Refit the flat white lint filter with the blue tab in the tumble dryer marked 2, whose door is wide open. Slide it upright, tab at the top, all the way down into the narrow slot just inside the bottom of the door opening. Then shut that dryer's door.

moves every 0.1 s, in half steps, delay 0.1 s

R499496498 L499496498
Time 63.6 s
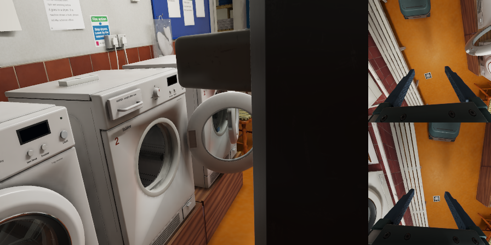C518 R733538471500600500423500564080e715475451 L665538526500600500422500563080e650475506

L489496501502498501500
L474496505502496501500
L451496511504492499500
L427496517508490500500
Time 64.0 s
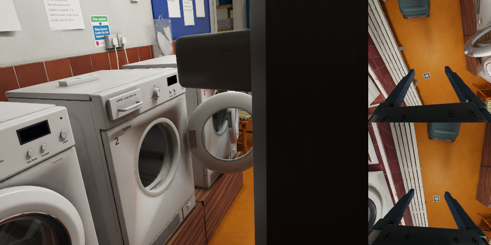C518 R733538471500600500423500564080e715475451 L662538527500600501421499561080e648475506

L409494520510486503500
L400494522510484503500
L393494524510484501500
L392494523510484501500
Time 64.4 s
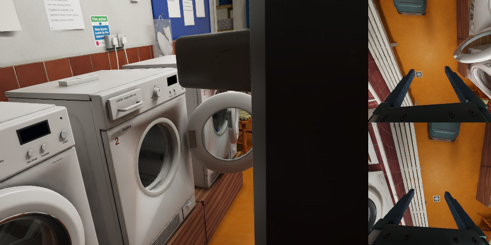C518 R733538471500600500423500564080e715475451 L642538532498600508415494552080e632475505

L393494520512484503500
L393492520512484503500
L395492518512484501500
L391492517512482501500
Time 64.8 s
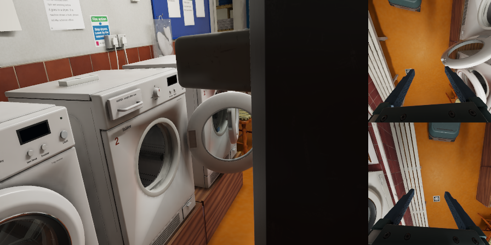C518 R733538471500600500423500564080e716475451 L618537537496599516409489541080e613475504

L391492517512482503500
L391490517512484503500
L394490516512484503500
L392490513512482503500
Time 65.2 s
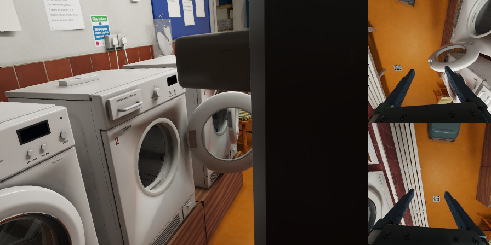C518 R733538471500600500423500564080e716475451 L594536541492597523405485528080e594475502

L392488513512482503500
L392488513514484502500
L393486511514484502500
L391486511513484504500
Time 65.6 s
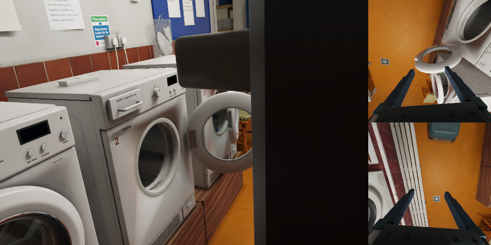C518 R733538471500600500423500564080e716475452 L571534544487594531403482514080e576475500

L391486511512482503500
L392486509512482503500
L393484509513482504500
L392484509513484504500
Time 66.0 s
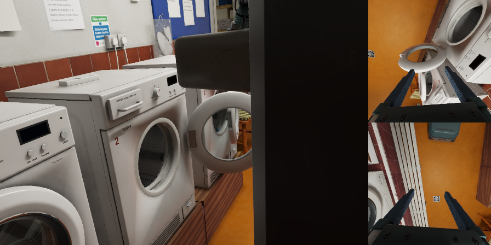C518 R733538471500600500423500564080e716475452 L547532547480591537402479499080e560475498

L392484507513484504500
L390482506513482504500
L392482507513482504500
L392482507513484504500
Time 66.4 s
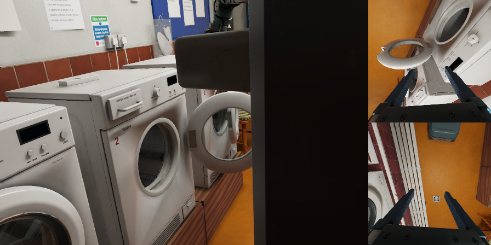C518 R733538471500600500423500564080e716475452 L523529549473586543404478484080e544475497

L390480506513484504500
L393480505513482504500
L393480505513482504500
L391478505513484504500
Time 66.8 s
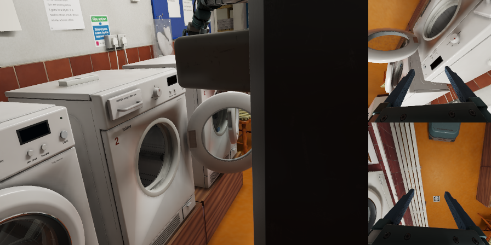C518 R733538471500600500423500564080e716475452 L499526551465581547407478470080e528475496

L391478503513484504500
L394478501513484504500
L392478501513484504500
L392478501513484504500
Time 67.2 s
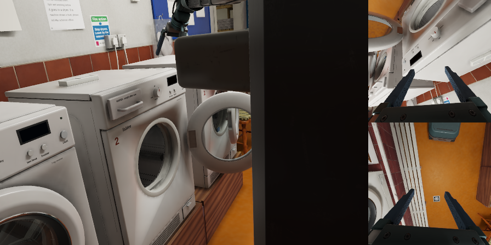C518 R733538471500600500423500564080e716475452 L475522552458575550412480457080e512475496

L394478499514484502500
L392476499516484502500
L390476498515484504500
L393476497513484504500
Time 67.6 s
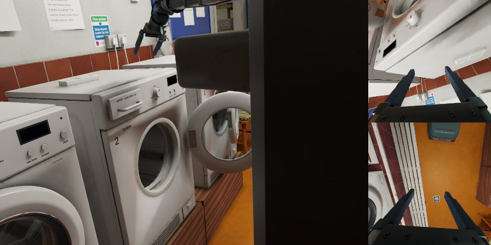C518 R733538471500600500423500564080e716475452 L454519552451570552418483446080e496475497

L393476495513484504500
L394476493514486502500
L392476492516486502500
L391476490516484502500
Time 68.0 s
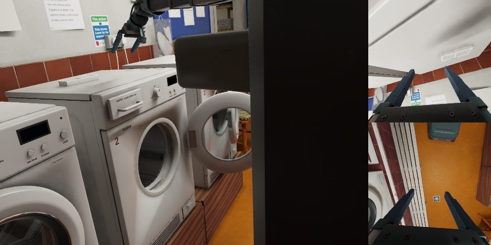C518 R733538471500600500423500564080e716475452 L427514552443562553426488434080e479475497

L393476490514484502500
L395476489513486504500
L397474488513488504500
L404476487514488502500
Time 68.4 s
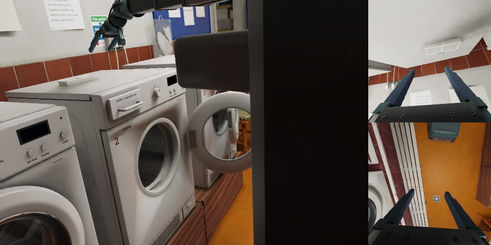C518 R733538471500600500423500564080e716475452 L404510550436555553434494425080e462475497

L426480490512490501500
L449484490508492500500
L473490492504496501500
L489492495
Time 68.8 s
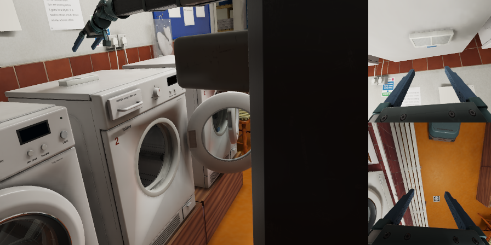C518 R733538471500600500423500564080e716475452 L389507549432551553439500421080e449475497

hold
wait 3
L502496494
L502494494502500501500
L502494494
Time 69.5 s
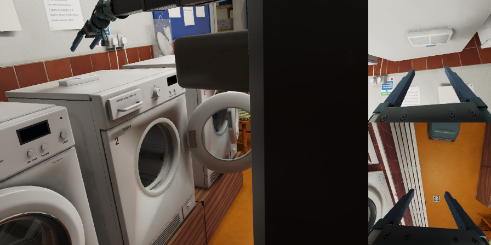C518 R733538471500600500423500564080e716475452 L388507548432551553439500421080e448475497

hold
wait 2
R501504498e500506500 L501504496e500506500
R501518498e500520500 L501516496e500520500
R501532498e500534500 L501532496e500534500
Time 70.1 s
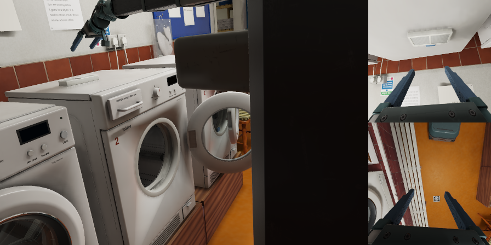C518 R733538471500600500423500564080e716475452 L388507548432550553439500421080e449475496

R501546496e498542499 L501544496e498542501
R501556496e498544499 L501554496e495544505
R501554496e500544500 L501552498e497544503
R501552496e500542500 L499546498e498542501
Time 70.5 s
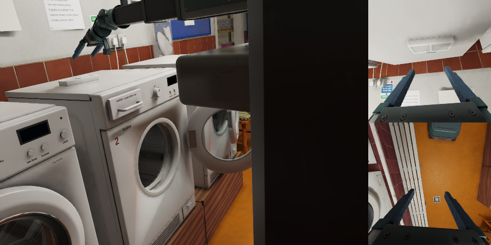C518 R733547471500600500423500564080e716484452 L388517548432551552439500421080e448484497

R501554496e500542500 L501544496e500542500
R499554498e498544499 L501546496e500544500
R499552498e498544499 L501544496e500544500
R501542498e500542500 L501534496e502542499
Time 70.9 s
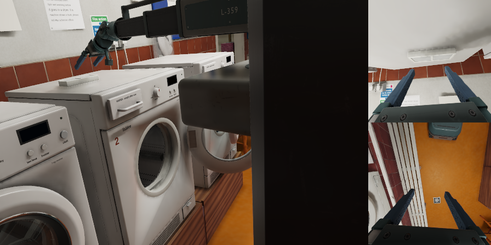C518 R733557471500600500423500564080e716494452 L388527548432552552439500421080e448494497

R501528496e500530500 L501518496e503530497
R501506496
hold
hold
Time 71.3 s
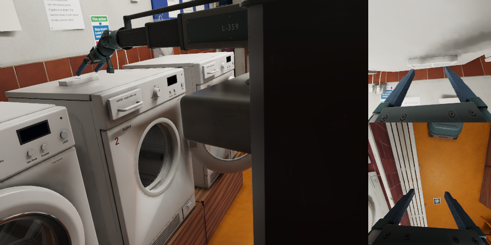C518 R733563471500600500423500564080e716501452 L388532548431550553439500421080e449501496

hold
hold
L486498506
L470498517
L450498531500500500500
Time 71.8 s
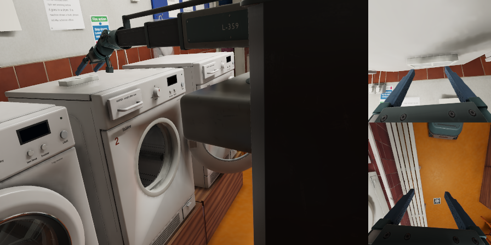C518 R733563471500600500423500564080e716500452 L386532549432550553439500421080e448500497

L434500542498500499500
L421502551499500498500
L419504550497500495500
L431510539495500495500
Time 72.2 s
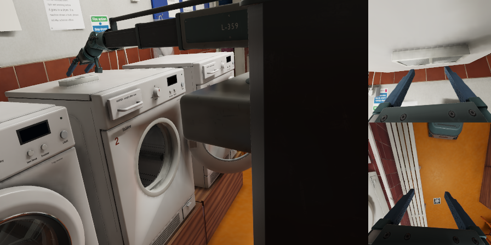C518 R733563471500600500423500564080e716500452 L371533560432552552439500421080e434500507

L448514529494500492500
L473514515494500492500
L488514505494500492500
L496514499494500492500
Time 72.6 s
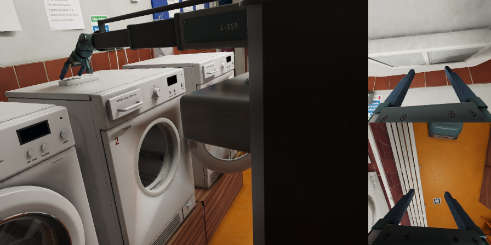C518 R733563471500600500423500564080e716500452 L362537565435557550439500421080e421500516

L499512498494500492500
L501510498496500493500
L502510499496500493500
hold
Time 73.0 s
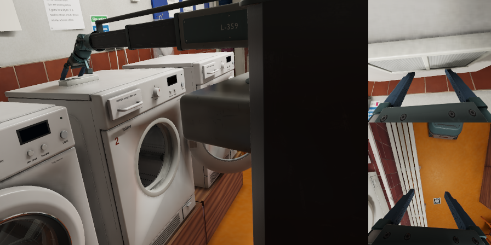C518 R733563471500600500423500564080e716500452 L361541566439564547439500421080e418500518

L501498496498500499500
hold
L501496498500500500460
L501496498500500500460
L501494496500500500460
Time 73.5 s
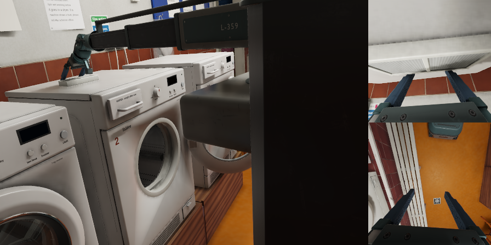C518 R733563471500600500423500564080e716500452 L361541566440565546439500421080e417500519

L501494496
hold
L499496498500500500460
L499496498500500500460
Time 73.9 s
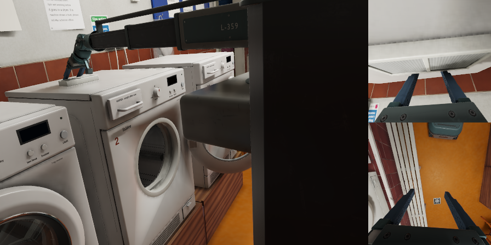C518 R733563471500600500423500564080e716500452 L361541566440565546439500421051e417500519

L499496496500500500490
L501496496500500500490
L501496498500500500490
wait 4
L503488497503498503500
L505480495507496506500
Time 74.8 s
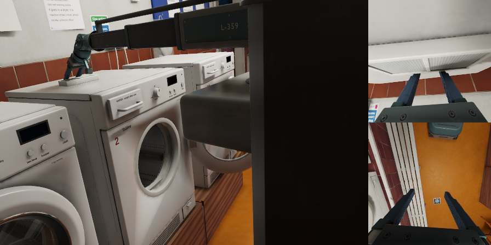C518 R733563471500600500423500564080e716500452 L361541566440565546439500421049e417500519

L519480491506488508500
L531482486505478505500
L542488483501470502500
L551492481499464502500
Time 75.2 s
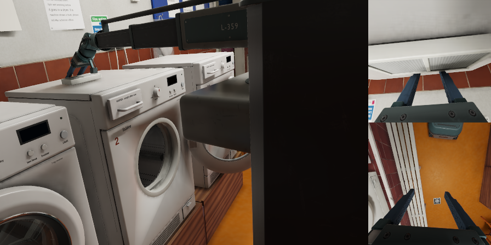C518 R733563471500600500423500564080e716500452 L365539565433561543446500416049e425500520

L553494480500462500500
L555496480500462500500
L554496480500462500500
L556496478500462500500
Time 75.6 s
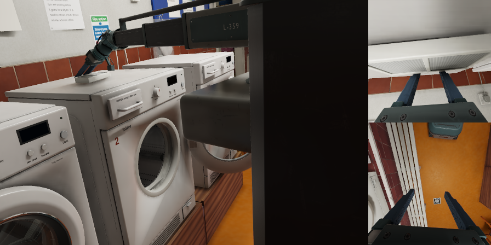C518 R733563471500600500423500564080e716500452 L376538561423560523471500404049e441500527

L558496479500462500500
L560496479500462500500
L560496478501462498500
L562496478500462500500
